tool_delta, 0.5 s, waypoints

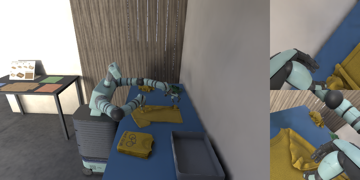R 53 761 1252, 2 98 18, 29 -18 94, 30, tips 12 18 105, 18 61 105, 3 61 105. L 390 761 1352, 15 99 7, -98 14 13, 30, tips 12 -18 104, 18 -61 105, 3 -61 105. Base. Camera 848, -1 42 91, 100 2 0

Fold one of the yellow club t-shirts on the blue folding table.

R499505501501500498499t500499499i500500500m500500500 L493501501500500499499t500500500i500500500m500500500 B500500496
